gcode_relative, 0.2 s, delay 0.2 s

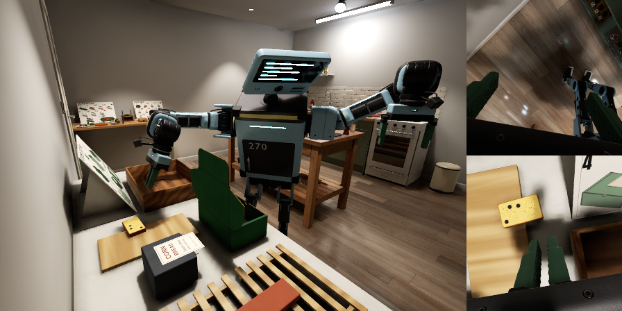R 572 -367 143, 34 -26 -91, -58 -81 1, 10. L 375 466 318, 0 0 -100, 0 -100 0, 110. Base. Camera 1191 139 488, -91 -27 -30, -29 96 1

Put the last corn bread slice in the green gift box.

T1 G91 G1 X0.5 Y-0.2 Z0.0 A0.0 B0.0 C0.0 S4.4
